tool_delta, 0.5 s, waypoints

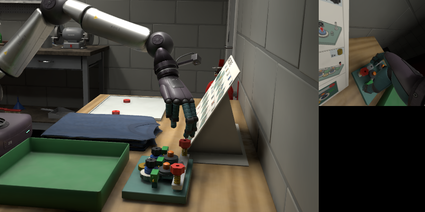R 63 295 972, 0 100 -1, 41 -1 -91, 73, tips 15 2 124, 23 90 125, 6 90 125, -10 40 62, -22 40 57. Base. Camera 412, 0 24 97, 100 -2 0

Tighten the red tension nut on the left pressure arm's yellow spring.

R438444422501500500497t500503500i500500500m500500500r500500504l501499502 B500500500
